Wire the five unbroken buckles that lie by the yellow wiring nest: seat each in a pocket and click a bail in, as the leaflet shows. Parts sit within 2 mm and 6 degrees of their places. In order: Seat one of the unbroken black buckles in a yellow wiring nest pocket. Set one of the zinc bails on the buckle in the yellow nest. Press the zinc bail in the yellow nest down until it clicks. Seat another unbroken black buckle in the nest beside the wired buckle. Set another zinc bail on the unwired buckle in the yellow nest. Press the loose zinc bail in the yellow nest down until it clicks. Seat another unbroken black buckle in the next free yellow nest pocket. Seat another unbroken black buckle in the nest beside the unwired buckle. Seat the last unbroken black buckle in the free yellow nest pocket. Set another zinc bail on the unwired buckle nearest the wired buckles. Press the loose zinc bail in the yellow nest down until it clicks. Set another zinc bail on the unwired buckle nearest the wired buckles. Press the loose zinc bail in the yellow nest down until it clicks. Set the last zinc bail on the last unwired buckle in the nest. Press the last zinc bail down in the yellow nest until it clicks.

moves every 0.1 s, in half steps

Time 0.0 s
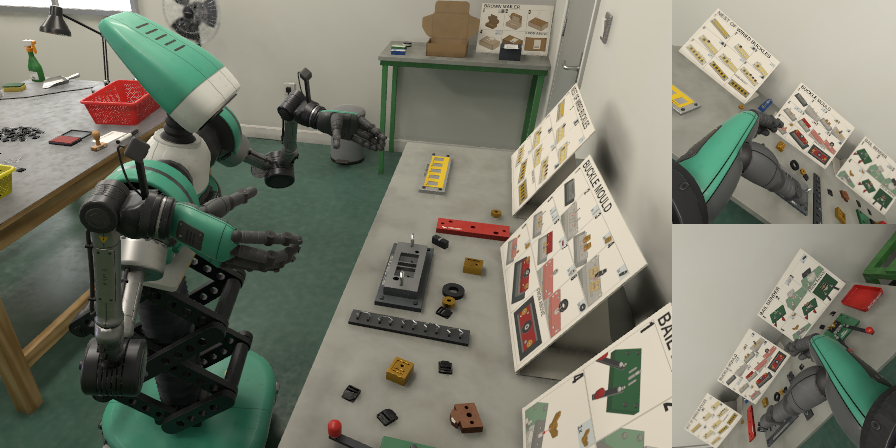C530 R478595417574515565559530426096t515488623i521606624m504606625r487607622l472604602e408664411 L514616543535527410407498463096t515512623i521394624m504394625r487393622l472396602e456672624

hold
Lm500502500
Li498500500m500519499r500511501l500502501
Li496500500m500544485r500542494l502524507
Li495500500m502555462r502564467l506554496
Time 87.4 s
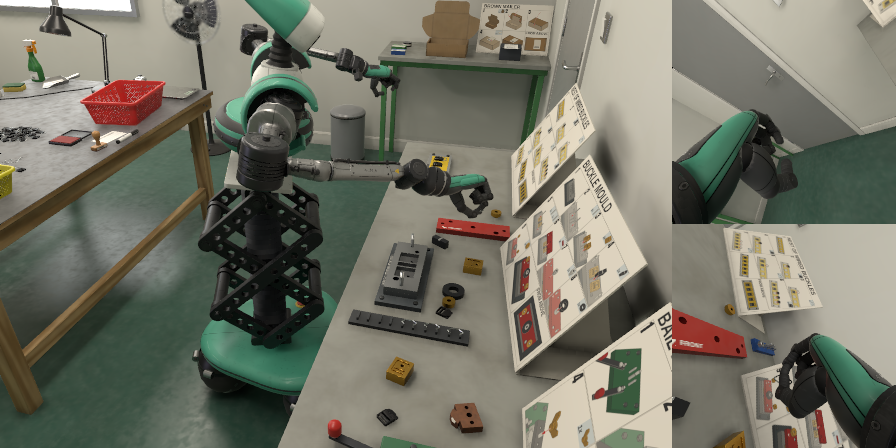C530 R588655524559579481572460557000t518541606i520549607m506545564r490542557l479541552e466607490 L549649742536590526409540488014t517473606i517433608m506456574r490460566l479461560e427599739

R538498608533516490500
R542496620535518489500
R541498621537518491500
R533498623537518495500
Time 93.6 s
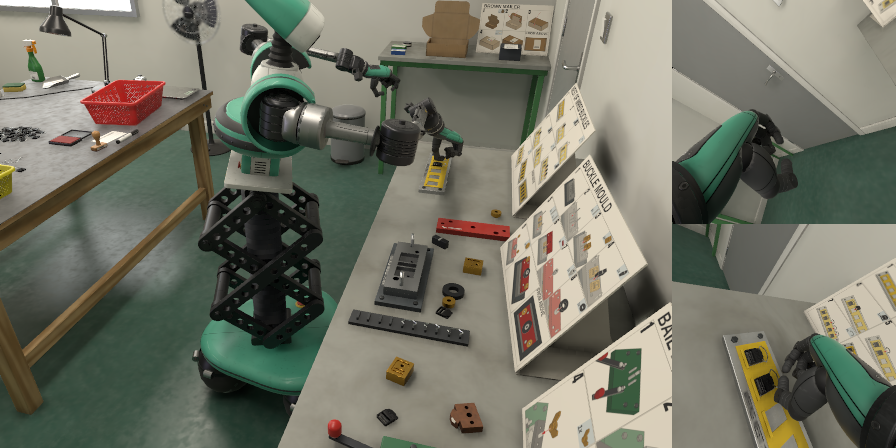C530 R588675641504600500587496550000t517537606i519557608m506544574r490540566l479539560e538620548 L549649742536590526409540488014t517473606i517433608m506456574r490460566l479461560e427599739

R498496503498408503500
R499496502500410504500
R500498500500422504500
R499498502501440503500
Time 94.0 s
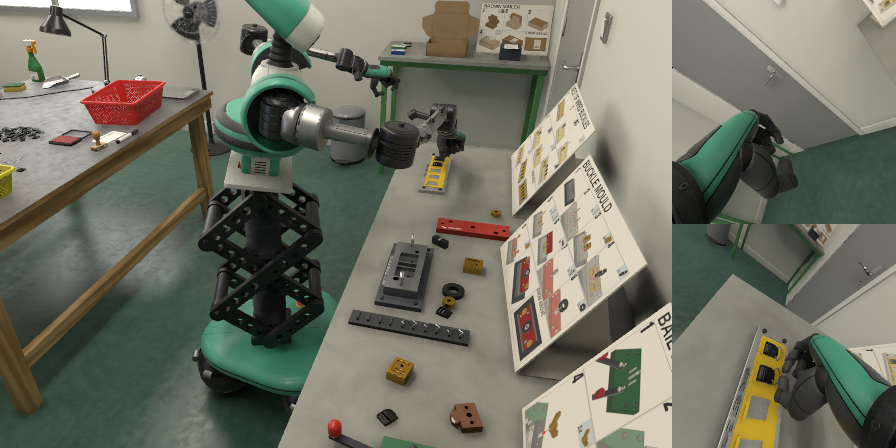C530 R587674641501600500542500591000t517537606i519557608m506544574r490540566l479539560e537620546 L549649742536590526409540488014t517473606i517433608m506456574r490460566l479461560e427599739

R499498502501464503500
R499498502502484501500
hold
hold
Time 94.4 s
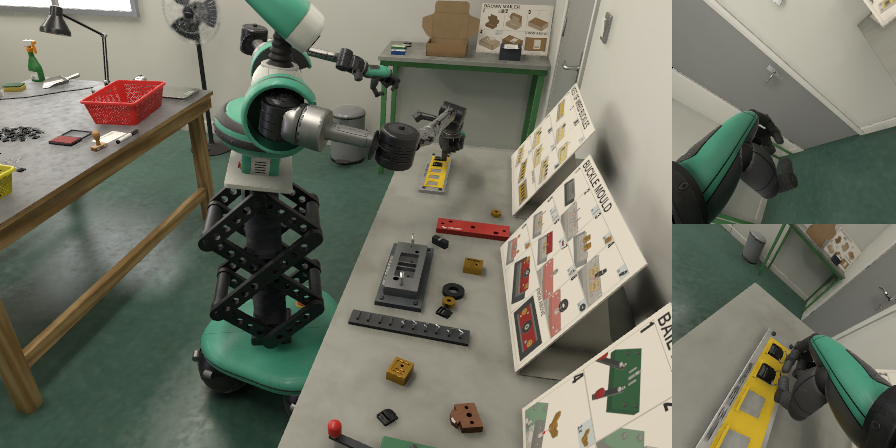C530 R587674642500600500526499597000t517537606i519557608m506544574r490540566l479539560e537622548 L549649742536590526409540488014t517473606i517433608m506456574r490460566l479461560e427599739

hold
R500500500499508502500t500499500i499501500e501490498
R501500498499518502500e502486494
R501500498501532503500
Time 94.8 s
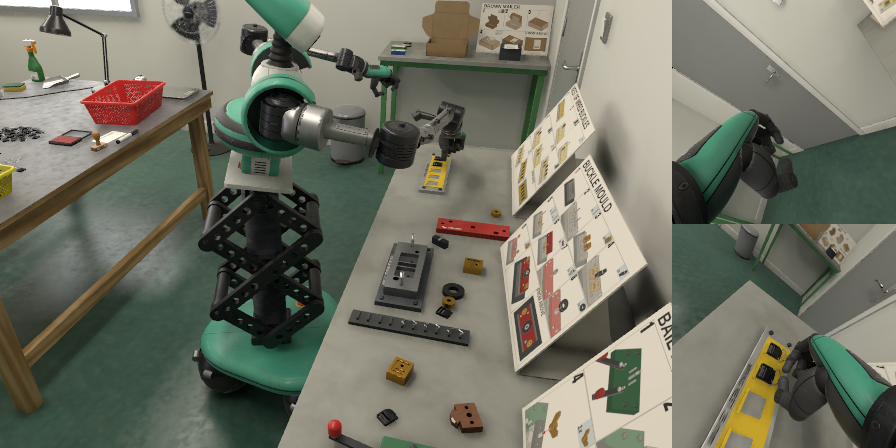C530 R587674642499600500534500594000t517536606i518558608m507544574r490540566l479539560e537621547 L549649742536590526409540488014t517473606i517433608m506456574r490460566l479461560e427599739

R501500498501546503500
R500498500501558503500
R501500498500566504500
R501500498500568504500
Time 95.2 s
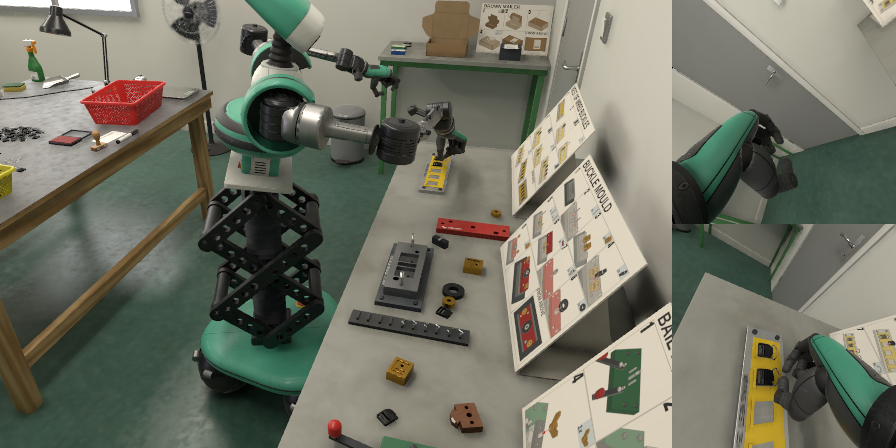C530 R587674641497600501569501572000t517536606i518558608m507544574r490540566l479539560e537618546 L549649742536590526409540488014t517473606i517433608m506456574r490460566l479461560e427599739

R500502500500570504500
R500502500500570504500e507490526
R503500499498570506500
R503500499498568506500
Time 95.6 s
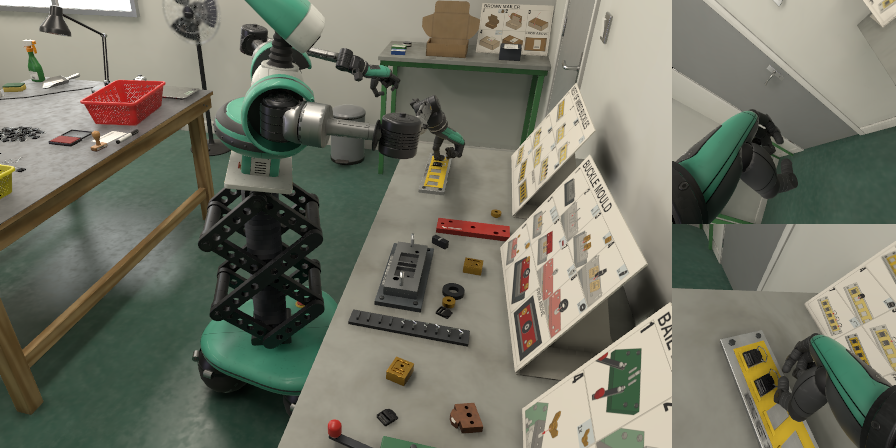C530 R588674641495600503595504530000t517536606i518558608m507544574r490540566l479539560e539616551 L549649742536590526409540488014t517473606i517433608m506456574r490460566l479461560e427600739

R500500500498568506500
R500502500496570507500
R500502500496568507500e503496559
R500502500496562507500
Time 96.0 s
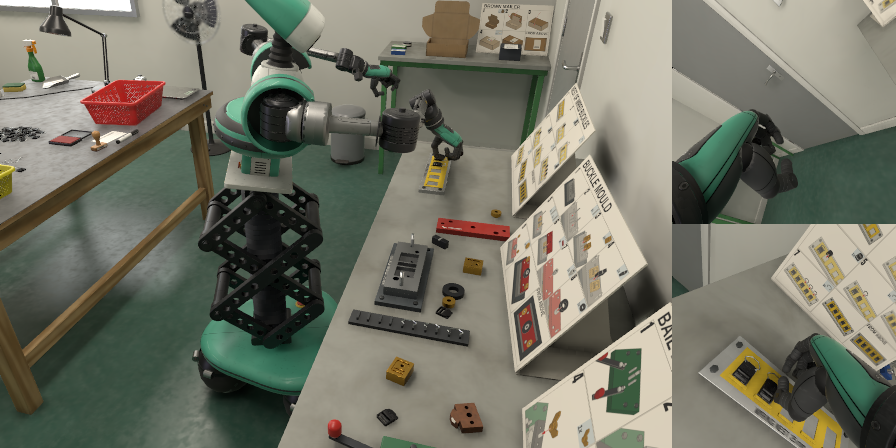C530 R588675641492600504598508483000t517536606i518558608m507544574r490540566l479539560e540617561 L549649742536590526409540488014t517473606i517433608m506456574r490460566l479461560e427600739

R499500497496554507500
R498502499497540505500
R500500500498526503500
R500500500499514502500
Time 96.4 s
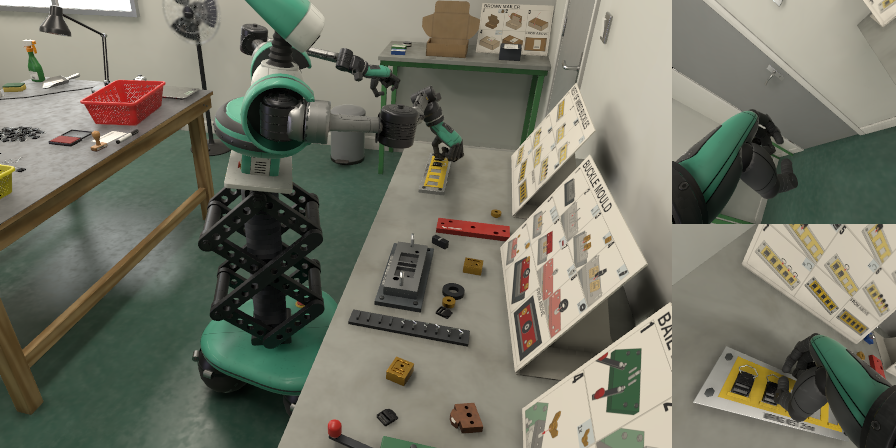C530 R588675641491599505590511458000t517536606i518558608m507544574r490540566l479539560e539617569 L549649742536590526409540488014t517473606i517433608m506456574r490460566l479461560e427599739

hold
hold
hold
R500508500
R500516500
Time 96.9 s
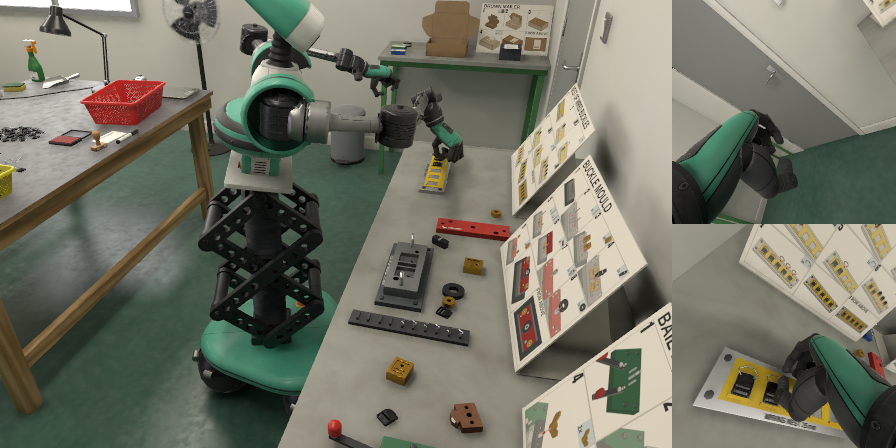C530 R588675641491599505590510457000t517536606i518558608m507544574r490540566l479539560e539617570 L549649742536590526409540488014t517473606i517433608m506456574r490460566l479461560e427599739

R500520500
R500516500
R500514500
R501512498
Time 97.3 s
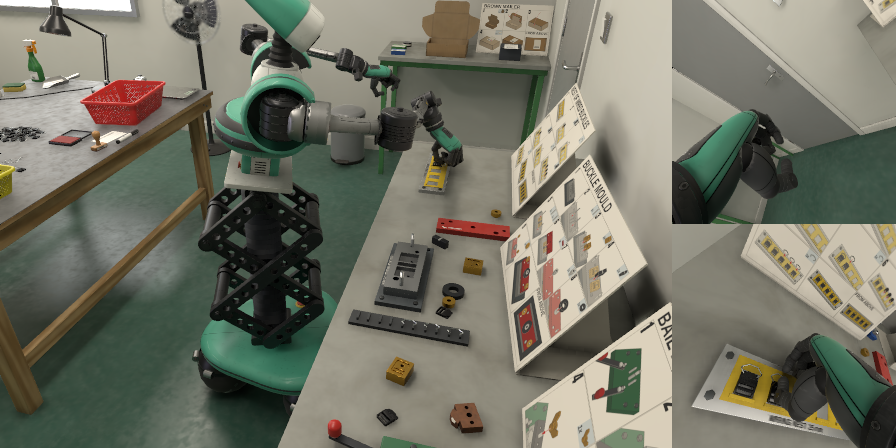C530 R588679641491599505590511457000t517536606i518558608m507544574r490540566l479539560e539619570 L549649742536590526409540488014t517473606i517433608m506456574r490460566l479461560e427599739

R504506498
R504504498
R504504498
R504502498
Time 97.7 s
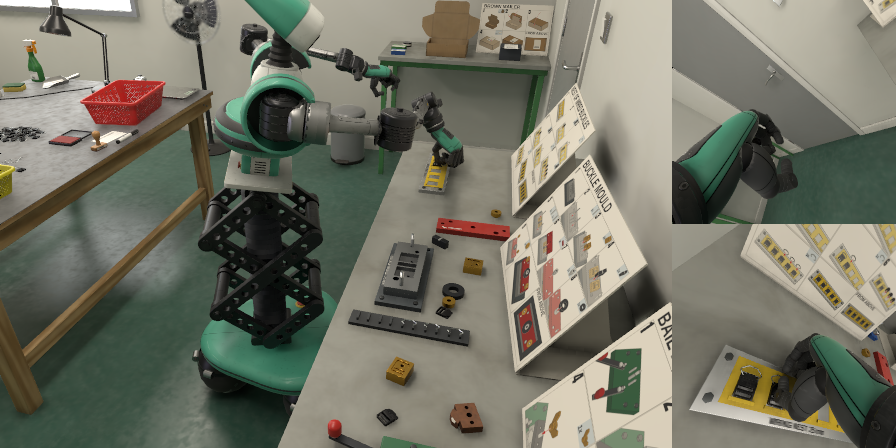C530 R589680640491599505590511457000t517536606i518558608m507544574r490540566l479539560e539620570 L549649742536590526409540488014t517473606i517433608m506456574r490460566l479461560e427599739

hold
Rt500500501
hold
hold
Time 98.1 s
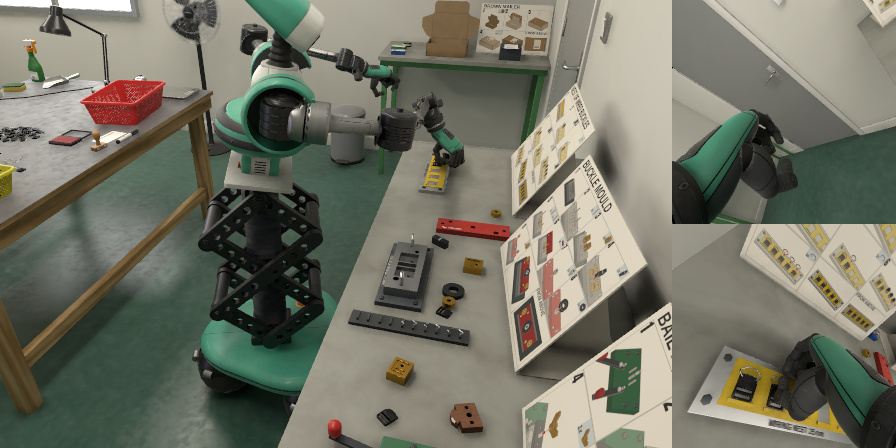C530 R589680640491599505590511457000t517537606i518558608m507544574r490540566l479539560e539620570 L549649742536590526409540488014t517473606i517433608m506456574r490460566l479461560e427599739

Rt500499501
hold
Rt500498501
Rt500503500i501495500
R501502498
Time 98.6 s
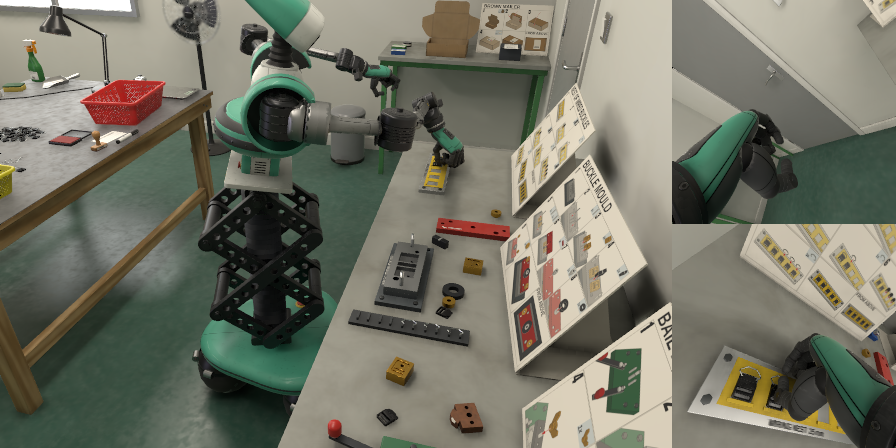C530 R589680640491599505590511457000t517538606i519556608m507544574r490540566l479539560e539620570 L549649742536590526409540488014t517473606i517433608m506456574r490460566l479461560e427599739

Rt500504500i501495500
Rt500503500i500496500
Rt500503500
R499500502t500499500i500499500
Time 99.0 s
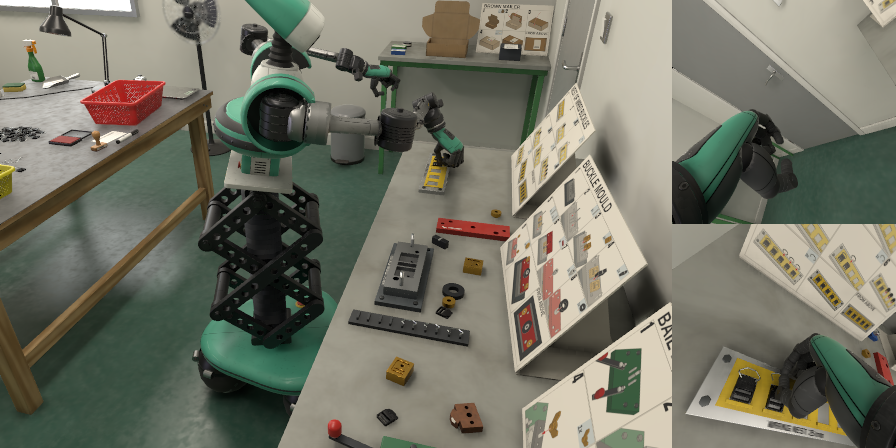C530 R589680640491599505590510457000t517540607i519552608m507544574r490540566l479539560e539620570 L549649742536590526409540488014t517473606i517433608m506456574r490460566l479461560e427599739

Rt501502498i501497498m500500498r500500498l500500498
Rt501504498i501496498m500500497r500500497
R499498502m500500497l501500497
R497494501t500504498m500500497r500500497
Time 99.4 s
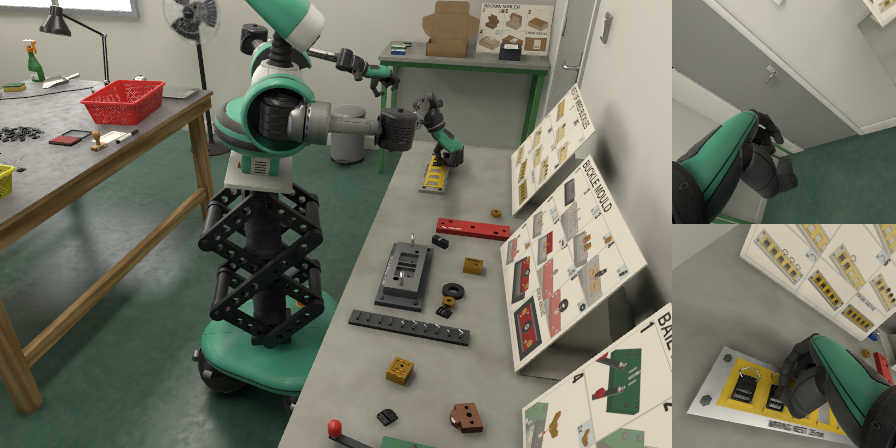C530 R589680640491599505590511457000t518541606i519552608m507544571r490540563l479539557e539620570 L549649742536590526409540488014t517473606i517433608m506456574r490460566l479461560e427599739

R497488501m500500497r500500497l501501498
R497482501m500500497l500500498
R497478501m500500497r500500497l500500498
R494476501e503482499
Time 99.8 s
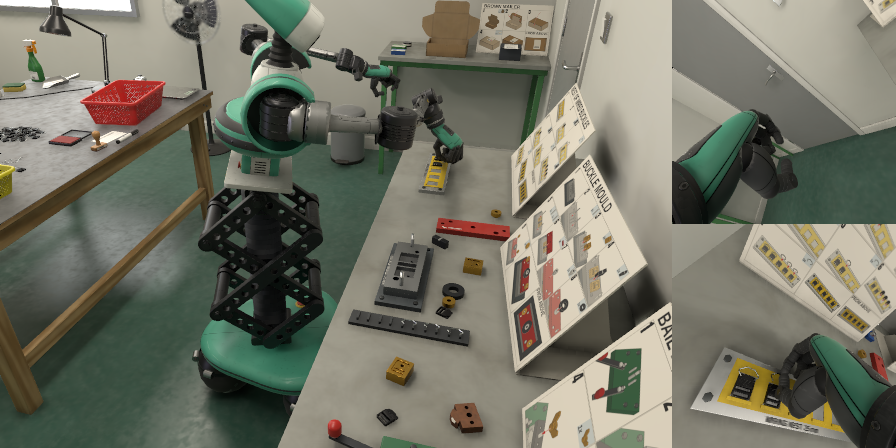C530 R589676641491599505590510457000t518541606i519552608m507544568r490540560l479540555e539619570 L549649742536590526409540488014t517473606i517433608m506456574r490460566l479461560e427599739

R496482502m500500497r500501498l500501498
hold
R500498500
Rm500501499r499501498l500501499
hold
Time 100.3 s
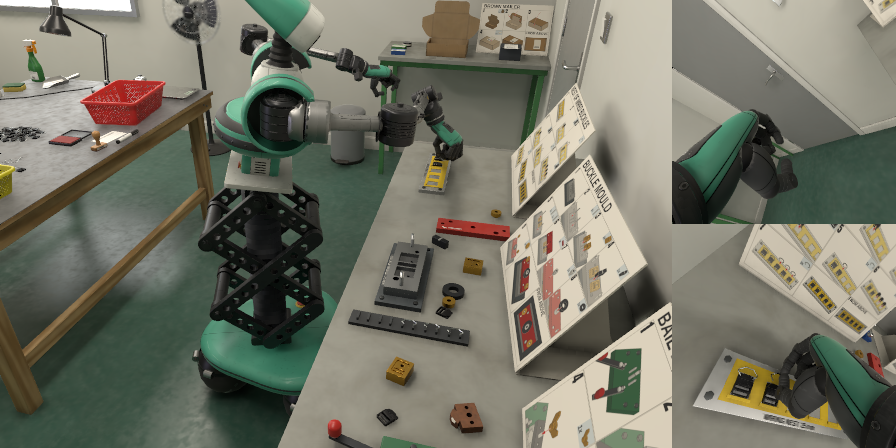C530 R588674641491599505590511457000t518541606i519552608m507544565r490542558l478541553e539617570 L549649742536590526409540488014t517473606i517433608m506456574r490460566l479461560e427599739

R498502499503496499500
R498504499508488495500
R499510497513480491500
R500514496516474489500
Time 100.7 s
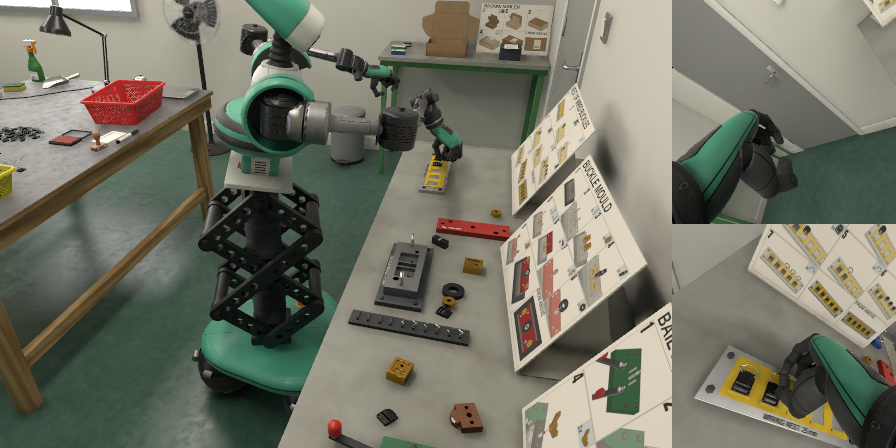C530 R588676641494599510594509467000t518541606i519552608m507545565r490542557l478541552e540618565 L549649742536590526409540488014t517473606i517433608m506456574r490460566l479461560e427599739

R500516496514476490500
R499516497510484492500
R500512500
R500508500
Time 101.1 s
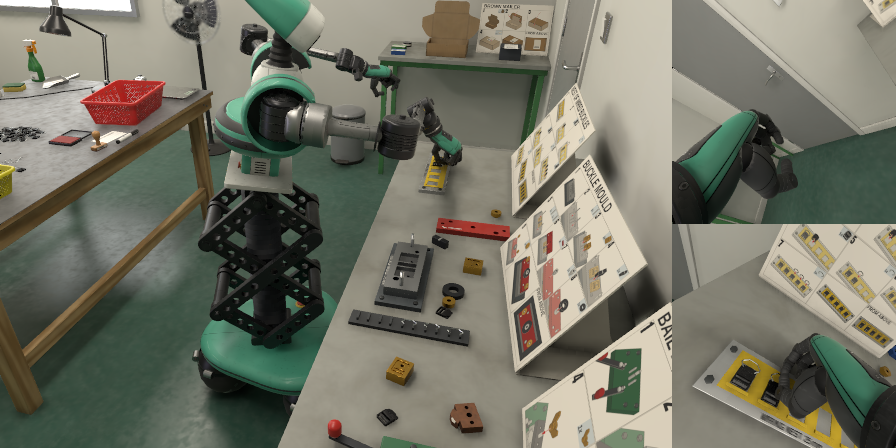C530 R589679640497599515597507477000t518541606i519552608m507545565r490542557l478541552e539620558 L549649742536590526409540488014t517473606i517433608m506456574r490460566l479461560e427599739

hold
R500502500
R500500500
hold
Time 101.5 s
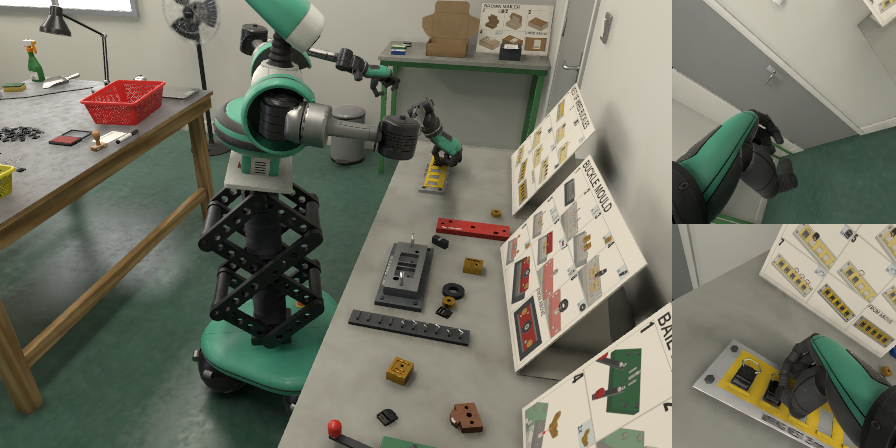C530 R588679641497599515597507477000t518541606i519552608m507545565r490542557l478541552e539620558 L549649742536590526409540488014t517473606i517433608m506456574r490460566l479461560e427599739

hold
hold
hold
hold
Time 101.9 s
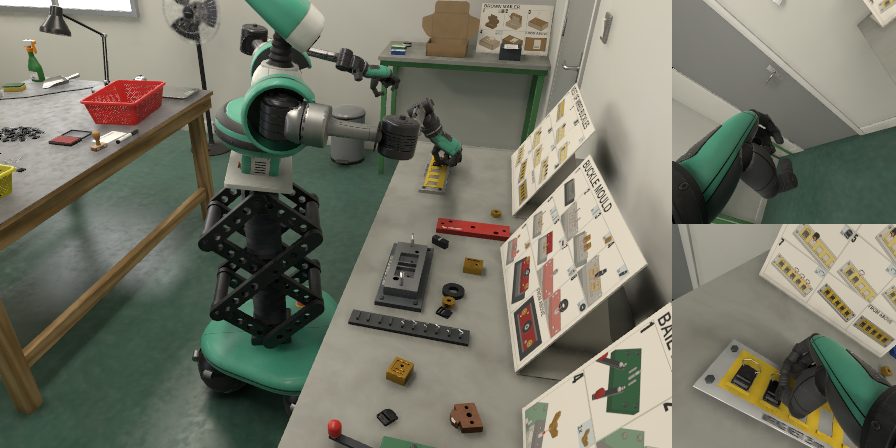C530 R588679641497599515597507477000t518541606i519552608m507545565r490542557l478541552e539620558 L549649742536590526409540488014t517473606i517433608m506456574r490460566l479461560e427599739

hold
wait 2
R497500501
hold
R500500500
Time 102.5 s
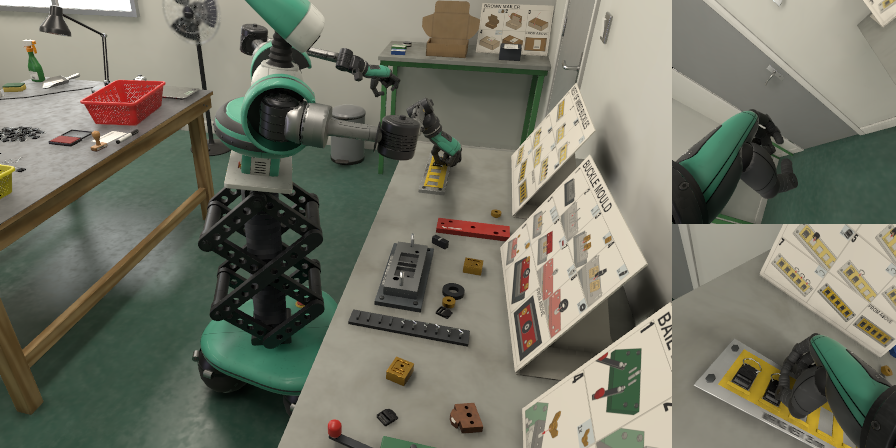C530 R588679641497599515597507477000t518541606i519552608m507545565r490542557l478541552e539620558 L549649742536590526409540488014t517473606i517433608m506456574r490460566l479461560e427599739

hold
Rt500502499
Rt500501499i500499499
R500498500t500499500i500501500
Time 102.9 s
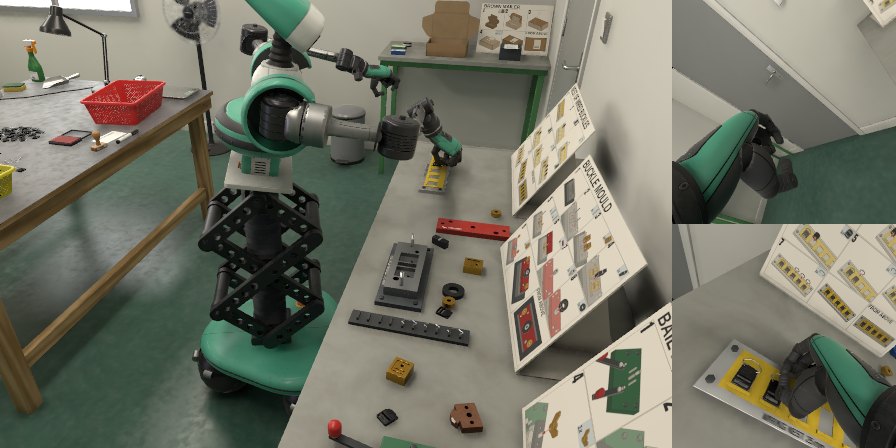C530 R588679641497599515597507477000t518540606i519552608m507545565r490542557l478541552e539620558 L549649742536590526409540488014t517473606i517433608m506456574r490460566l479461560e427599739

Rt500498500i500502500
Rt500497500i500503500
Rt500497500i499504500m500499503r500500502l500500502
Rm500499505r500499504l500500503
